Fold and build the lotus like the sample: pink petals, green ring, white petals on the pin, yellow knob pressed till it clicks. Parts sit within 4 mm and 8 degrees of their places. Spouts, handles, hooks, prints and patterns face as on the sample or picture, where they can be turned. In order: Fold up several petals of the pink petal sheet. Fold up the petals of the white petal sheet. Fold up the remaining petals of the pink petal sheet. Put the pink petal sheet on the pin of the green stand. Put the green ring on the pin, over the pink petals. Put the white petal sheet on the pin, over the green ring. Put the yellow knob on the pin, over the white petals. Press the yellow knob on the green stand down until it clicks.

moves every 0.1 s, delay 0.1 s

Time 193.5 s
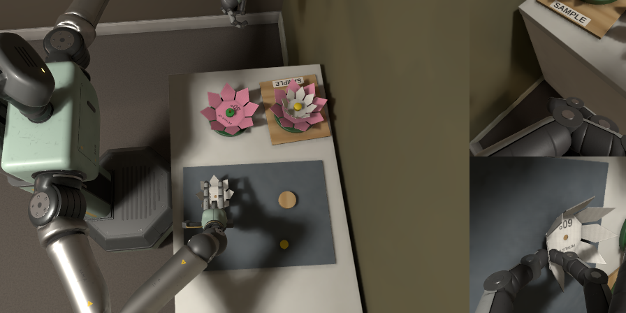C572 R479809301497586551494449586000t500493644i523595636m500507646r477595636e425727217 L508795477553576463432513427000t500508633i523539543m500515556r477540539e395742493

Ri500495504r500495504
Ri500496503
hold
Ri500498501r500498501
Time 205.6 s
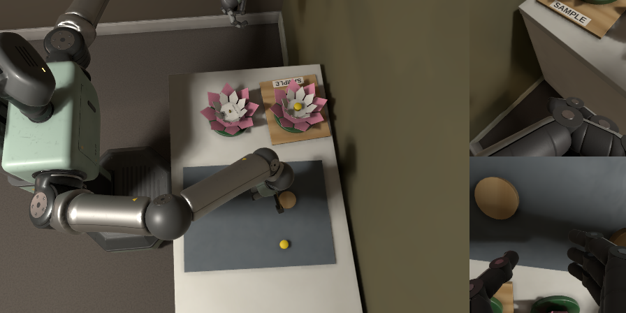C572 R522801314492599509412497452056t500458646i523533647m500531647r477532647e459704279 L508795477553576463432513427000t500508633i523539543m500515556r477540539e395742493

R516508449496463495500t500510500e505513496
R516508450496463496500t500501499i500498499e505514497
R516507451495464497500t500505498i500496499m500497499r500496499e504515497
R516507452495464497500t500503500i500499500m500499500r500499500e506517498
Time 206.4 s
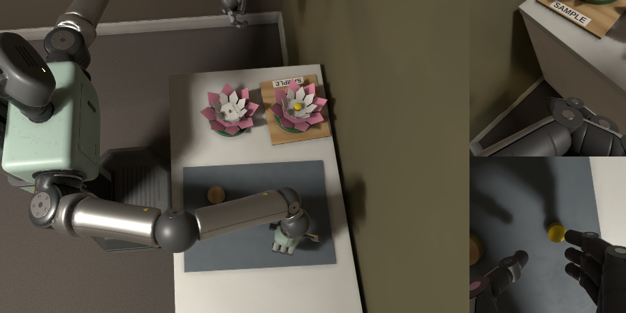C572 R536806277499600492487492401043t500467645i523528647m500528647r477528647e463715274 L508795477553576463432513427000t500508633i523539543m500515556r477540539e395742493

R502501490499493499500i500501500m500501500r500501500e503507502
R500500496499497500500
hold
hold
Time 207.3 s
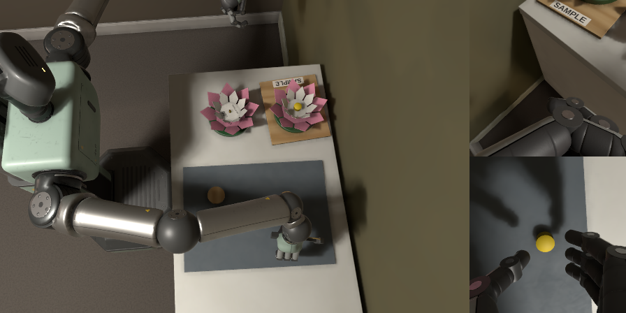C572 R536808275499600491494491401042t500469645i523529647m500529647r477529647e463717273 L508795477553576463432513427000t500508633i523539543m500515556r477540539e395742493

R498513499
R499513499
R498511499e504514502
R499508499e503513502
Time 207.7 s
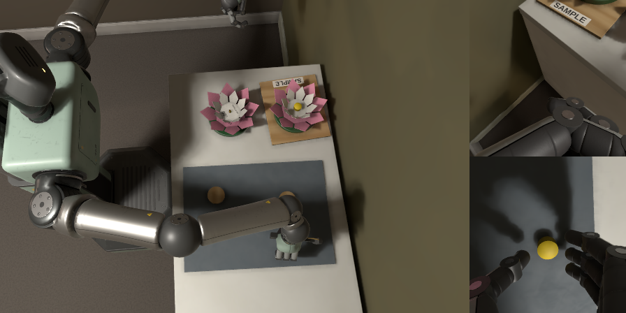C572 R536814275500600491494491401042t500469645i523529647m500529647r477529647e464722272 L508795477553576463432513427000t500508633i523539543m500515556r477540539e395742493

R498505499
R498503499
hold
hold
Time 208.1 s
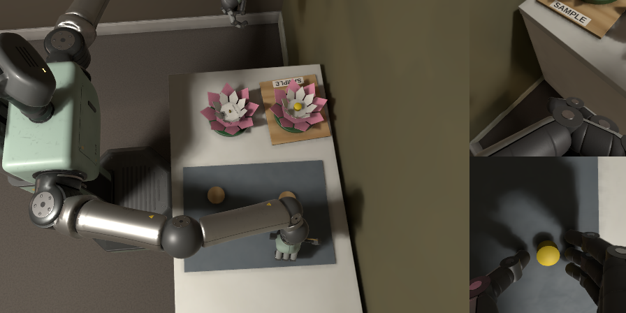C572 R536816275500600491494491401042t500469645i523529647m500529647r477529647e464723272 L508795477553576463432513427000t500508633i523539543m500515556r477540539e395742493

hold
Rt500503500i500496500m500497500r500496500
Rt500507500i500493500m500493500r500493500
Rt500510500i500490500m500490500r500490500
Rt500512500i500489500m500488500r500489500
Rt500501500i500499500m500499500r500499500
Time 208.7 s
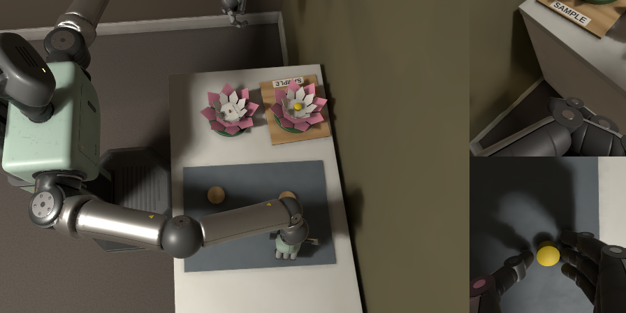C572 R536816275500600491494491401025t500478645i523519647m500520647r477519647e464723272 L508795477553576463432513427000t500508633i523539543m500515556r477540539e395742493

Rt500504498i500498499m500498499r500498499
Rt500506497i500498499m500496498r500498499
hold
hold
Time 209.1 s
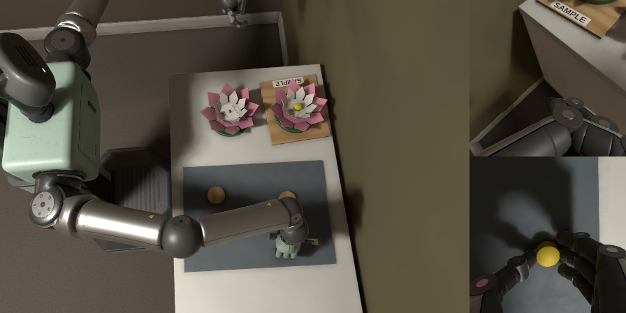C572 R536816275500600491494491401024t500479644i523517646m500521647r477517646e464723272 L508795477553576463432513427000t500508633i523539543m500515556r477540539e395742493

Rt500505499m500495499
Rm500494499
Ri500499500r500499500
Rm500493498
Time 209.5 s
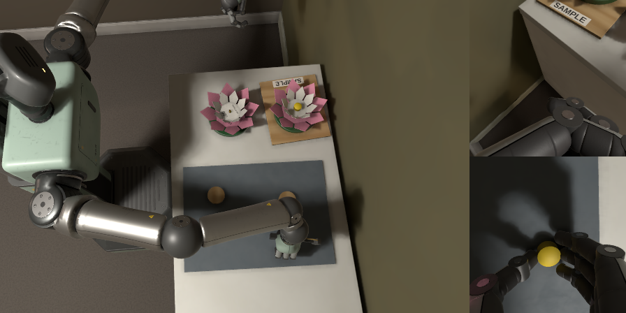C572 R536816275500600491494491401024t500480644i523517646m500522647r477516646e464723272 L508795477553576463432513427000t500508633i523539543m500515556r477540539e395742493

R499498499i500499500m500492498r500499500
R499495499i500499500r500499500
R498490501
R496486505500499500500
R493483513500497500500
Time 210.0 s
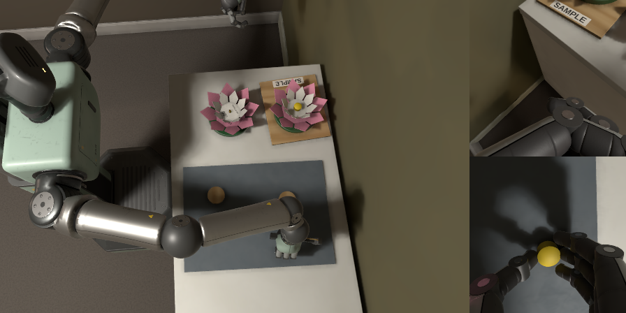C572 R536813275500600491494491401024t500480644i523516646m500521647r477515646e464721272 L508795477553576463432513427000t500508633i523539543m500515556r477540539e395742493

R489482524500494500500
R484483536500491500500
R480485547500489500500
R478487554500488500500
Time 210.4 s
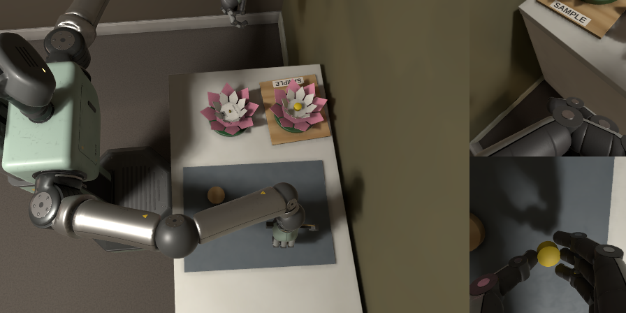C572 R531806288501600491504491400024t500480644i523516646m500521647r477515646e461713272 L508795477553576463432513427000t500508633i523539543m500515556r477540539e395742493

R477488556501487500500
R477488556501486501500
R477489556500486501500
R477488558500487500500
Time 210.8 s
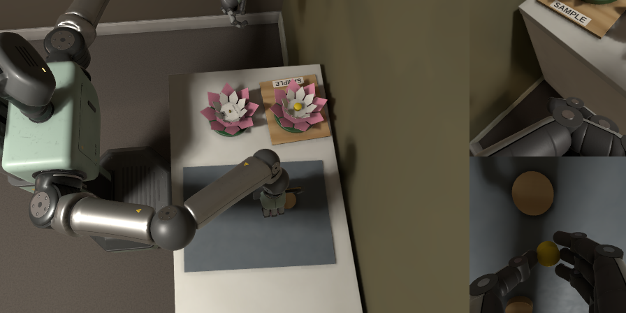C572 R522801312502600492524491403024t500480644i523516646m500521647r477515646e461708279 L508795477553576463432513427000t500508633i523539543m500515556r477540539e395742493

R477488556501487500500
R477488556501487500500
R478488556500487500500e497490538
R477488557500486500500e493486543
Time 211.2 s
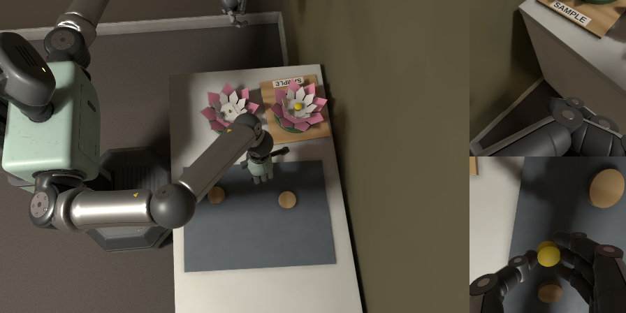C572 R512796341505600492545491411024t500480644i523515646m500521647r477515646e460703292 L508795477553576463432513427000t500508633i523539543m500515556r477540539e395742493

R477489556500486500500e492489543
R477488556501487500500
R478488555501487500500
R478491555501487500500
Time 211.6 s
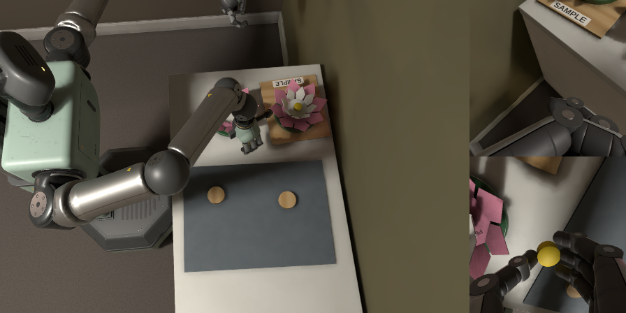C572 R503791362506600493560491420024t500480644i523515646m500521647r477515646e456699310 L508795477553576463432513427000t500508633i523539543m500515556r477540539e395742493

R478496554500487500500i500499500m500491498r500499500
R480501548500488500500
R483504541501490500500
R488506530501492500500
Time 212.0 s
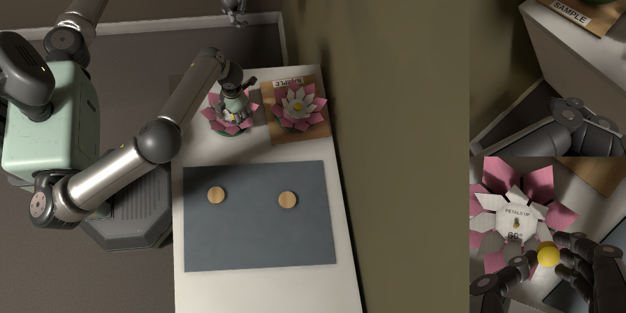C572 R494791387507600495575491434023t500480644i523515646m500521647r477515646e450701327 L508795478553576463432512427000t500508633i523539543m500515556r477540539e395742493

R492506518501495500500
R495504509501497500500
R497501503
hold
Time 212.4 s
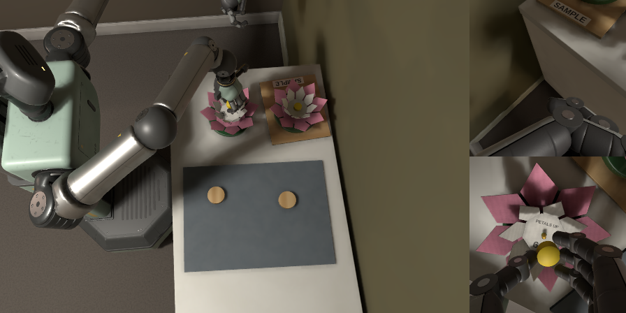C572 R492793393507600495578492438023t500480644i523515646m500521647r477514646e449703332 L508795477553576463432513427000t500508633i523539543m500515556r477540539e395742493

hold
hold
hold
R499501498
R499504498499500499500
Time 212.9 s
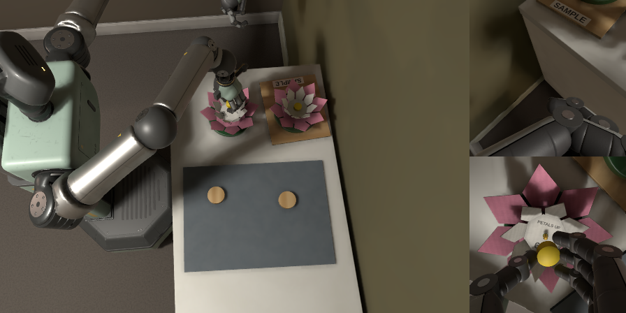C572 R492793393507600496578492438023t500480644i523515646m500521647r477514646e449703332 L508795477553576463432513427000t500508633i523539543m500515556r477540539e395742493

R499508498
R498511499499500498500
R498514498499500498500m500491497
R498516498499500499500
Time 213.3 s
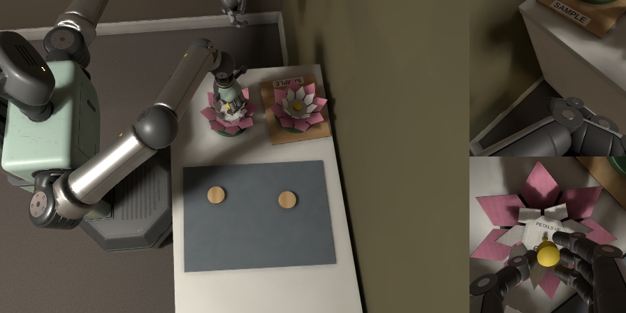C572 R492798392509599494578489438023t500480644i523515646m500521647r477514646e450705333 L508795477553576463432513427000t500508633i523539543m500515556r477540539e395742493

R499514498
R499511499
R498507499
R499503499
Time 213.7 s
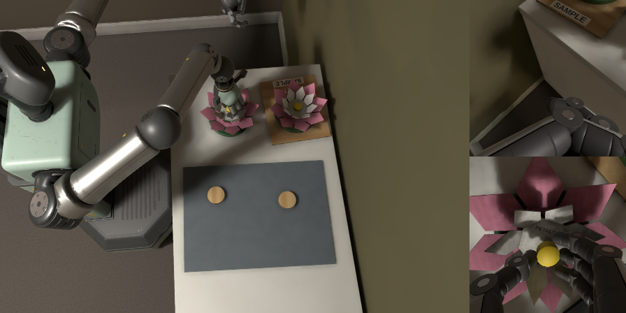C572 R492803392509599493578489438023t500480644i523515646m500521647r477514646e451708333 L508795477553576463432513427000t500508633i523539543m500515556r477540539e395742493

R499501499
hold
hold
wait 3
R498501498
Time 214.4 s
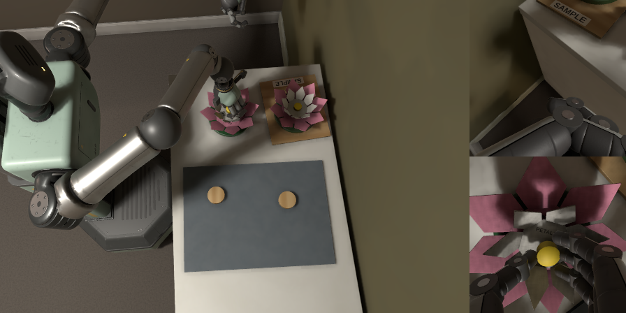C572 R492804392509599493578488438023t500480644i523515646m500521647r477514646e451708333 L508795477553576463432513427000t500508633i523539543m500515556r477540539e395742493

R498502498
R499503499
R499503499
R499503499
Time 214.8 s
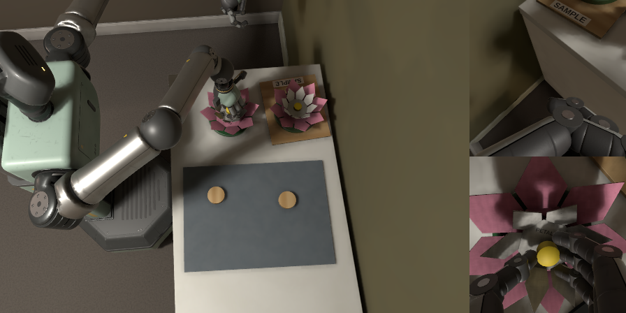C572 R492806392509599493578488438023t500480644i523515646m500521647r477514646e451709333 L508795477553576463432513427000t500508633i523539543m500515556r477540539e395742493

R499503499
R499502499
hold
hold
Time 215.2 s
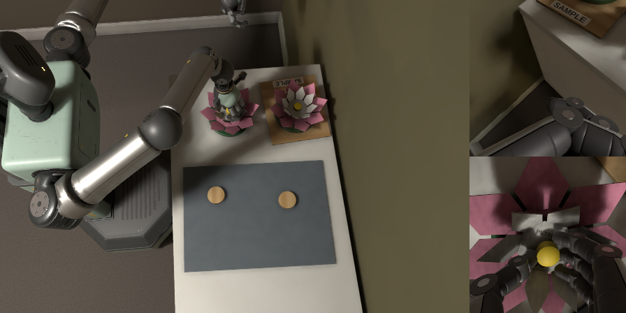C572 R492806392509599493578488438023t500480644i523515646m500520647r477514646e451710334 L508795477553576463432513427000t500508633i523539543m500515556r477540539e395742493

Rt500504500m500493498
Rt500501500m500498499
Rt500500499m500501500
Rt500500499i500501500r500501500
Rt500499499i500502500m500501500r500502500
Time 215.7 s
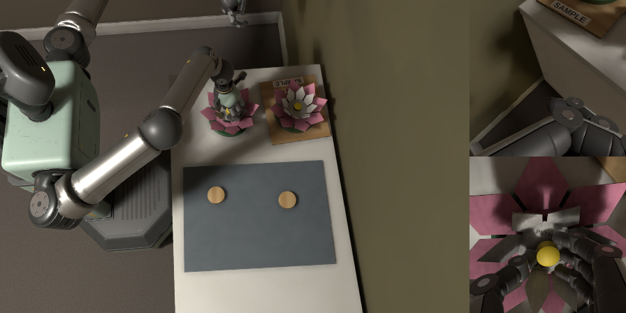C572 R492806392509599493578488438026t500479644i523515646m500522647r477514646e451710334 L508795477553576463432513427000t500508633i523539543m500515556r477540539e395742493

Rt500499500m500501500
Rt500498500i500502500m500501500r500502500
Ri500502500m500501500r500502500
hold
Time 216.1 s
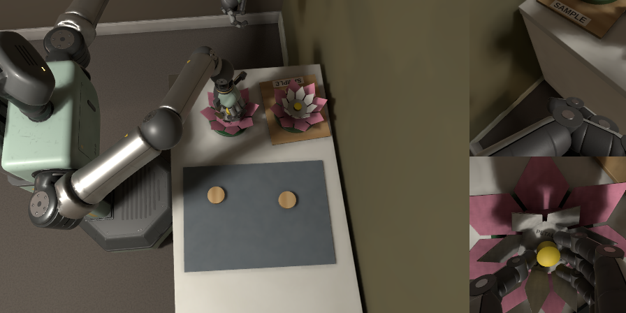C572 R492806392509599493578488438028t500477644i523517646m500523647r477517646e451710334 L508795477553576463432513427000t500508633i523539543m500515556r477540539e395742493

R499498498i500504500m500500499r500504500
R499496498i500504501r500504501
R498493499t500500501m500499500r500504501
R498491499
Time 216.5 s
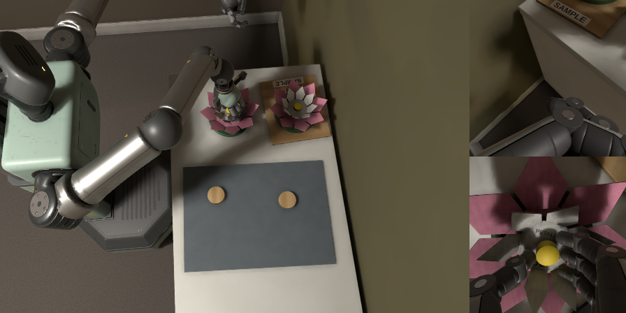C572 R492805392510599493578488438029t500476644i523521646m500523646r477520646e451709333 L508795477553576463432513427000t500508633i523539543m500515556r477540539e395742493

R499491499i500501500
R499491499i500501500
R499493499
R499495498
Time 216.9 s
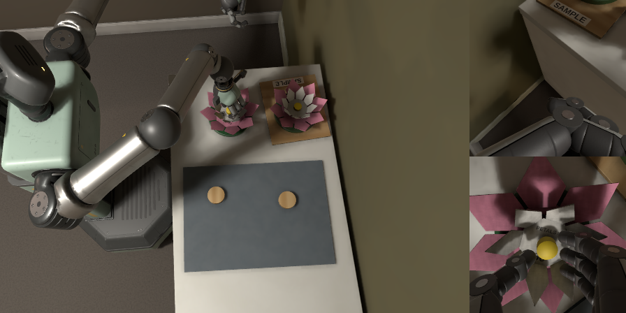C572 R492802392509599493578488438028t500476645i523521647m500522647r477521647e450707333 L508795477553576463432513427000t500508633i523539543m500515556r477540539e395742493

R499497498
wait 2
Rt500502500i500498500m500497500r500498500
Rt500505500i500495500m500494500r500495500
Rt500505500
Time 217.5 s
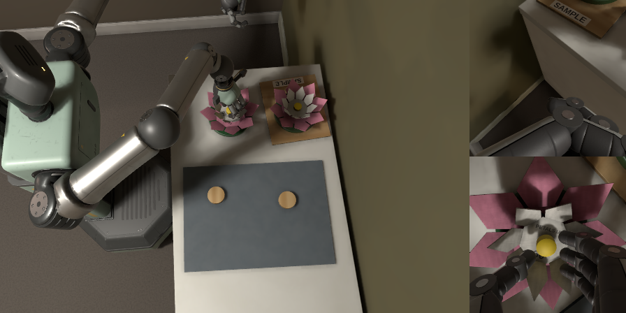C572 R492801392509599493578488438027t500477645i523521647m500521647r477521647e450707333 L508795477553576463432513427000t500508633i523539543m500515556r477540539e395742493

Rt500505500i500495500m500494500r500495500
Rt500505500i500495500m500494500r500495500
Rt500505500i500495500m500494500r500495500
R499499499t500505500i500495500m500494500r500495500
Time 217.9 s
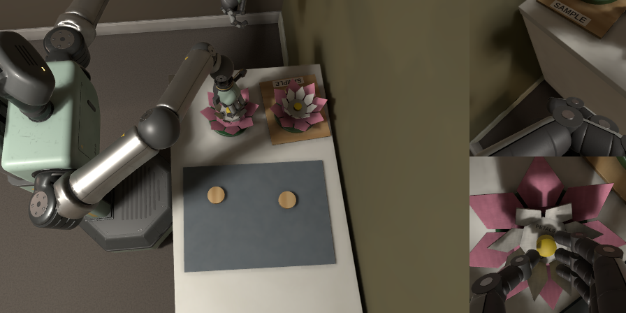C572 R492801392509599493578488438014t500483645i523515647m500514647r477515647e450707333 L508795477553576463432513427000t500508633i523539543m500515556r477540539e395742493

Rt500505500i500495500m500494500r500495500
Rt500505500i500495500m500494500r500495500
Rt500505500i500495500m500494500r500495500
Rt500505500i500495500r500495500
